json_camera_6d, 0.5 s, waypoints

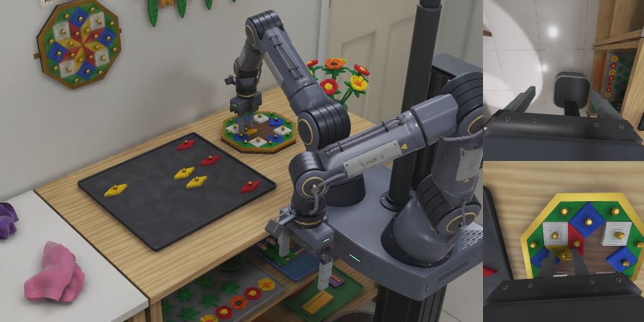R 15 -118 2270, -1 84 55, 69 -39 61, 31. L 124 212 1330, 0 83 55, -59 -45 67, 110. Base. Camera 1189, 0 -83 -55
{"right": {"position": [0.015, -0.118, 2.270], "rotation": [-0.724, -0.383, 0.574, 0.690, -0.393, 0.608], "gripper": 0.031}, "left": {"position": [0.124, 0.212, 1.330], "rotation": [-0.808, 0.324, -0.492, -0.589, -0.445, 0.674], "gripper": 0.110}, "base": [0.000, 0.000, 0.000]}

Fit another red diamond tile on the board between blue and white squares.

{"right": {"position": [-0.030, -0.117, 2.189], "rotation": [-0.654, -0.420, 0.629, 0.756, -0.356, 0.549], "gripper": 0.031}, "left": {"position": [0.124, 0.212, 1.330], "rotation": [-0.808, 0.324, -0.492, -0.589, -0.446, 0.674], "gripper": 0.110}, "base": [0.000, 0.000, 0.000]}
